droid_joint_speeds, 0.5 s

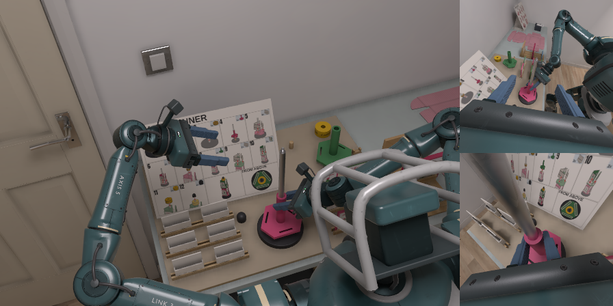R joints 108 27 -120 124 -148 41 86, 445 29 146, 54 55 -64, 71 -70 0, 27. L joints 117 63 -90 90 -26 77 -55, 440 193 430, 1 -88 -48, -100 0 -1, 80. Torso joints 360. Base. Camera -299 335 1202, 67 -15 -73, -29 -96 -6

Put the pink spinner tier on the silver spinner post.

[0.00, 0.00, 0.00, 0.00, 0.00, 0.00, 0.00, 0.54, 0.00, 0.00, 0.00, 0.00, 0.00, 0.00, 0.00, 0.28, 0.000, 0.000, 0.000, 0.000]
